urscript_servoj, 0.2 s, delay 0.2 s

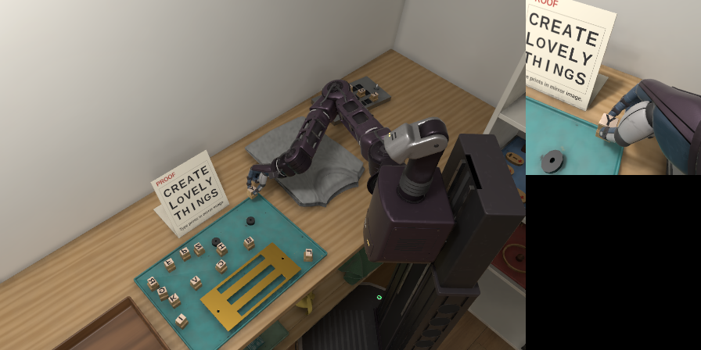R joints 78 75 -97 140 27 -78 133, 436 -239 74, 35 31 -88, 68 -74 1, 6, tips 12 25 105, 13 51 106, 6 37 56, -8 34 50, -18 33 45. Torso joints 592. Base. Camera 384 696 1246, 1 -65 -76, -100 -3 1
servoj([1.3600, 1.3044, -1.6991, 2.4427, 0.4700, -1.3628, 2.3161])
rq_move(235)
set_thumb([0.012, 0.025, 0.105])
set_index([0.013, 0.051, 0.106])
set_middle([0.006, 0.037, 0.056])
set_ring([-0.008, 0.034, 0.050])
set_little([-0.018, 0.033, 0.045])
set_torso([0.592])
set_base([0.000, 0.000, 0.0000])

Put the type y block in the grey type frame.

servoj([1.4012, 1.4279, -1.6507, 2.4065, 0.5705, -1.2635, 2.1888])
rq_move(255)
set_thumb([0.013, 0.034, 0.102])
set_index([0.014, 0.043, 0.103])
set_middle([0.006, 0.037, 0.055])
set_ring([-0.009, 0.034, 0.049])
set_little([-0.018, 0.034, 0.044])
set_base([0.000, 0.000, -0.0001])
